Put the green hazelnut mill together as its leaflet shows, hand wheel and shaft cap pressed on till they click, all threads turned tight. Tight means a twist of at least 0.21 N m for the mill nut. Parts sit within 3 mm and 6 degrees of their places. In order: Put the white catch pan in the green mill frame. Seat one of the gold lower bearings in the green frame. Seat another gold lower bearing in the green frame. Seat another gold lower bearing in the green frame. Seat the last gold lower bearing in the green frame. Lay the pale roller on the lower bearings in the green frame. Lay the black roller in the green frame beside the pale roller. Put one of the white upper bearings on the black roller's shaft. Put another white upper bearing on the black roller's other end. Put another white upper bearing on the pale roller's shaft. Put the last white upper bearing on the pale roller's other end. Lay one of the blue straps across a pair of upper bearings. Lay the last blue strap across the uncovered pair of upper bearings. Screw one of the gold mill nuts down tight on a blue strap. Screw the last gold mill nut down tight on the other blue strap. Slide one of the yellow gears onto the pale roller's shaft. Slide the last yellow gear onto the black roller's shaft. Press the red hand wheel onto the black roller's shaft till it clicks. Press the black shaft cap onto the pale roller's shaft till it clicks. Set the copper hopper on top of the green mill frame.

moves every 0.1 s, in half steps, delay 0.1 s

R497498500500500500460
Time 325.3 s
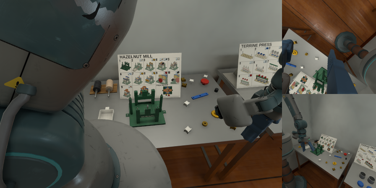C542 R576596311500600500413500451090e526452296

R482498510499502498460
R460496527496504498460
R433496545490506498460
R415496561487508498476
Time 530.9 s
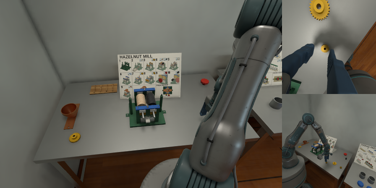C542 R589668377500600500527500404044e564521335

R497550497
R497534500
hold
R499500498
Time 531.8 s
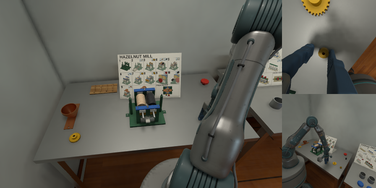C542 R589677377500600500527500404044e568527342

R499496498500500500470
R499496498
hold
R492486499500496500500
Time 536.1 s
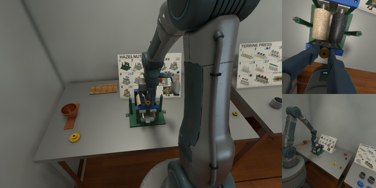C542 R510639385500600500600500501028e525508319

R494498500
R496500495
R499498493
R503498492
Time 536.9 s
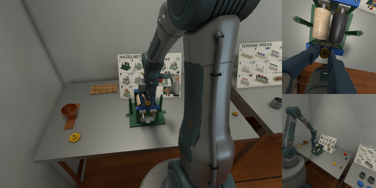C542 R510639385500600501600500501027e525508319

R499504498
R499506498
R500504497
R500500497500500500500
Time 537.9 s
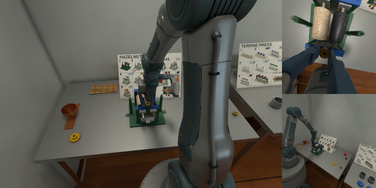C542 R510641385500600500600500501027e525508320

R500502497500506500500
R500500494500536500500
R502500490500570500500
R499500487500598500500
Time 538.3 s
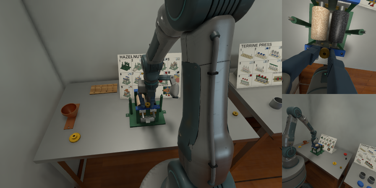C542 R509641385500600500600500491027e525508320

R497500487500614500500
R494500487500620500500
R491500489500620500500
R491500492501620502500
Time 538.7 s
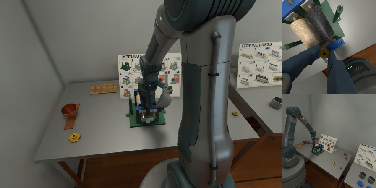C542 R508641383501600500566500424027e524508319

R489500494501620502500
R489500496501620502500
R489500499501620502500
R491500502501620502500
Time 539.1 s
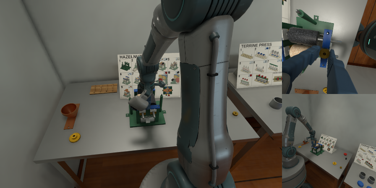C542 R505641382501600500486500401027e523508319

R491500505501620502500
R492500507501622502500
R497500508501622502500
R498500510500620500500
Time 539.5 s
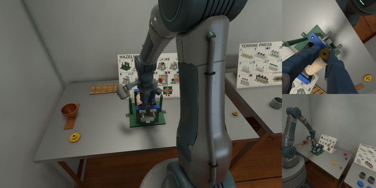C542 R503641384500600500410500456027e522509321

R501500510502620499500
R504500510502620499500
R506500510502622499500
R509500508502622499500
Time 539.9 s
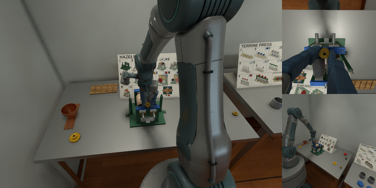C542 R503641387500600500404500529027e522510323

R511500506502620499500
R513500502500620500500
R514500501499620498500
R514500498499620498500
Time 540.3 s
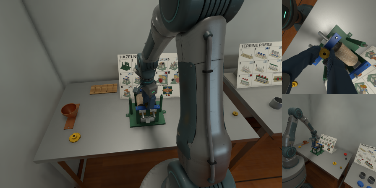C542 R505641389500600500461500592027e523510324

R514500495499620498500
R513500494499620498500
R513500491499616498500
R509500489499606498500
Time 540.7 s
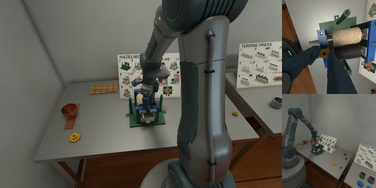C542 R508642388500600501545500589027e524510323

R506500489499590498500
R503500492499556498500
hold
hold
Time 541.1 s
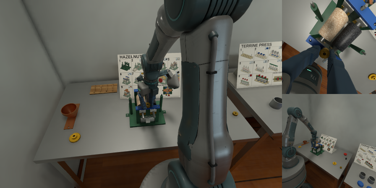C542 R509642387500600501589500546027e524509322

hold
R502500499500500500511
hold
hold
hold
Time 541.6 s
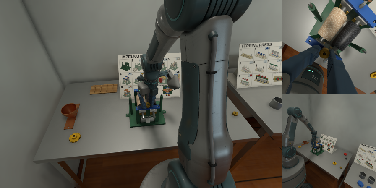C542 R509642387500600500590500544028e524509322

hold
R500498497
R501498502500480500500
R499496508500444500500
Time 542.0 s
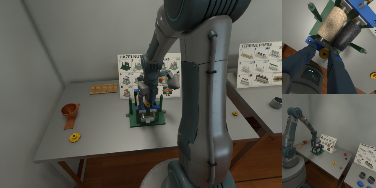C542 R509642387500600500589500546038e524509322

R496494514500412500500
R491496511500392500500
R487498506500382500500
R483498502500378500500
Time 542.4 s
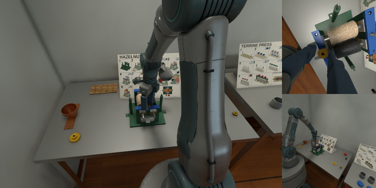C542 R508642389501600500543500590038e524510324

R482496500501378502500
R483496496500378503500
R485498492500380500500
R485498489500380500500
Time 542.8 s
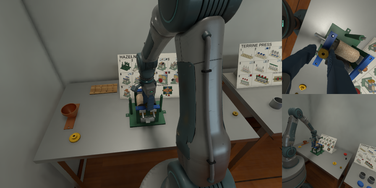C542 R504641389501600500448500585038e522510324

R487498485501378502500
R493498483500378503500
R496498480498380501500
R498498480500380500500
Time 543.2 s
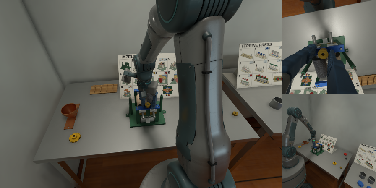C542 R502642386500600501403500524038e522510322

R503498482500380500500
R507498481500378500500
R511498482498378501500
R515496484498378501500
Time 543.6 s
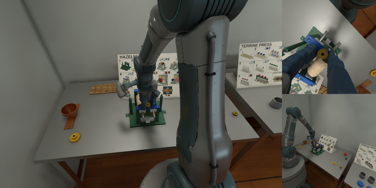C542 R502642383500600501419501441038e522509320

R516498488500380500500
R519498491500380500500
R519498497499378498500
R520498501499378498500
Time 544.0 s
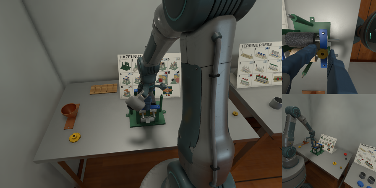C542 R506641381500600501494501400038e524508318

R517498504500378500500
R517498507500380500500
R514498509500386500500
R505498512500396500500
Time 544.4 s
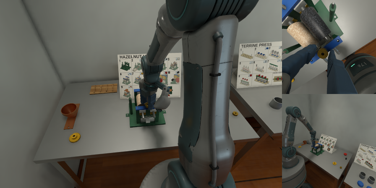C542 R509641382500600500573500431038e525508319

R501498510502426499500
R500498503502464499500
hold
hold
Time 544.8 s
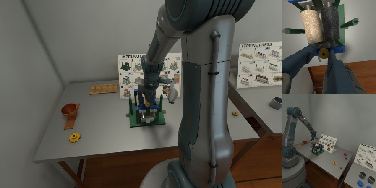C542 R509642384500600500595500469038e525508320

hold
R500498500500500500462
hold
hold
hold
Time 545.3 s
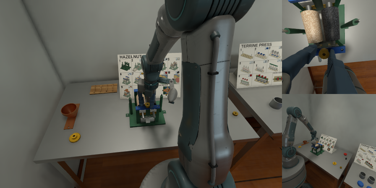C542 R509642384500600500595500469027e525509320

hold
hold
R500496494501520502500
R499496490501556502500
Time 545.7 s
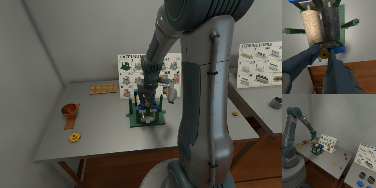C542 R509642384500600500595500468027e525509321

R497496487500588500500
R494496487500608500500
R491498487500618500500
R488498489501622502500
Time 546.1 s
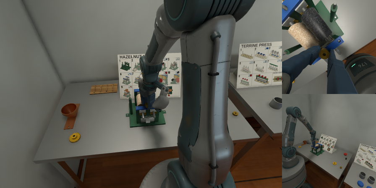C542 R508642383501600500556500417027e524508319

R488498492501622502500
R488498495501622502500
R487498498501622502500
R489498502501622502500
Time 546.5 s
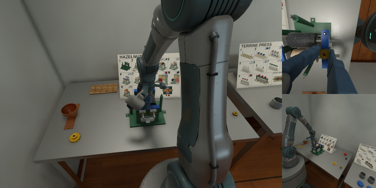C542 R505642382501600500461501408027e523508319

R488498505501624502500
R491496508501624502500
R495496510501622502500
R496498511501622502500
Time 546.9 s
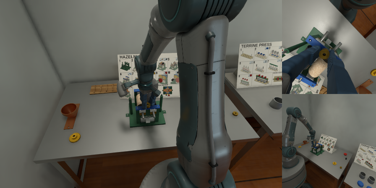C542 R503642384500600500408500461027e522509321

R499498511502624499500
R502498511502624499500
R506496510502622499500
R509496511502622499500
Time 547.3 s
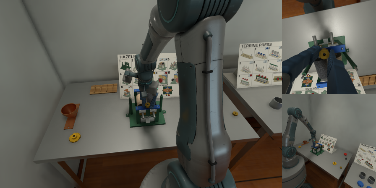C542 R503642387500600500411500546027e522510323

R512496508502622499500
R515496505502622499500
R515496502500622497500
R516496500499622498500
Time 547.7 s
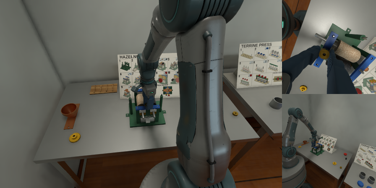C542 R506642389500600500490500600027e523510324

R516496497499622498500
R515496492499620498500
R513496491499614498500
R511496488499604498500
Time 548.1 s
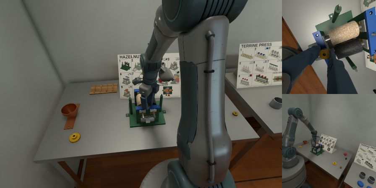C542 R508642388500600501562500578027e524510323

R508496491499574498500
R505496493499536498500
hold
hold
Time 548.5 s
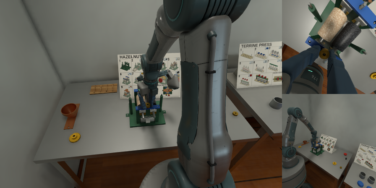C542 R509642387500600501590500544027e524509322

hold
R503496497500500500511
hold
hold
R500498497
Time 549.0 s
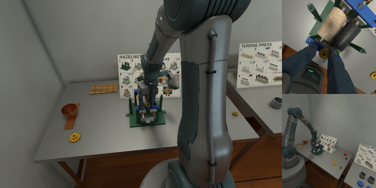C542 R509642387500600501590500544038e524509322

R498500501500478500500
R499500508500444500500
R498498513500412500500
R492496509500392500500
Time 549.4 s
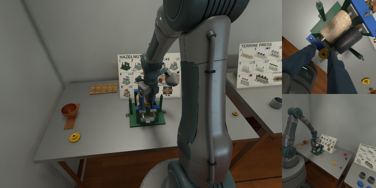C542 R509642388500600500575500566038e524509323

R487496506500382500500
R483498502500378500500
R482498500500378500500
R483498496501380502500
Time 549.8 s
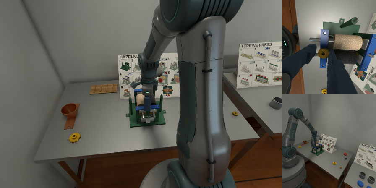C542 R506642390501600500500500600038e523510324

R485498492500380503500
R485498486498378501500
R487498485500378500500
R491498484501380502500
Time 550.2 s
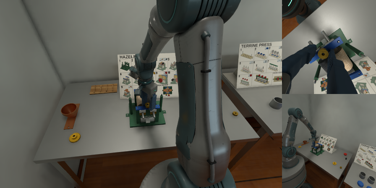C542 R503642388501600500423501564038e522510324

R497498481501380502500
R500498479498378501500
R503496479498378501500
R507498481500380500500
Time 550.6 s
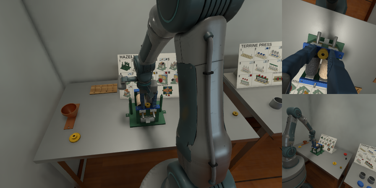C542 R502642384500600500402500481038e522509321

R511498482500380500500
R514498485500378500500
R516498488498378501500
R517498493500380500500
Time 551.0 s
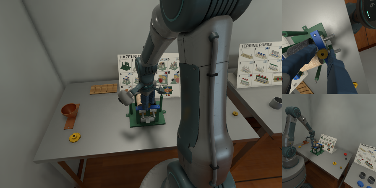C542 R504642381500600501452501412038e523508319

R519496497500380500500
R518498500500378500500
R520498504499378498500
R518498508500378497500
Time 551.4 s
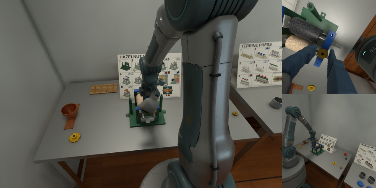C542 R508642381499600500537501407038e524508318

R512498511500386500500
R505498512500398500500
R501498510500426500500
R500498503502462499500
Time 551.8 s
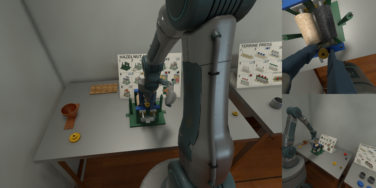C542 R509642384500600500593500464038e525509321

hold
R500496497
hold
hold
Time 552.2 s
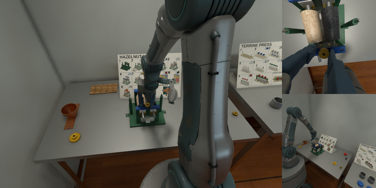C542 R509642384500600500595500469038e525508320

R502498499500500500462
hold
hold
R500498497
R502498496500508500500
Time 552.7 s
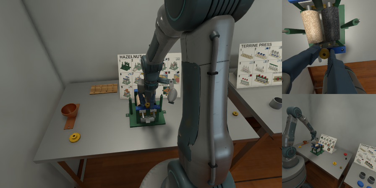C542 R509642384500600500595500469027e525509320

R501498492500538500500
R498498489501572502500
R497498487501600502500
R492498485500614500500
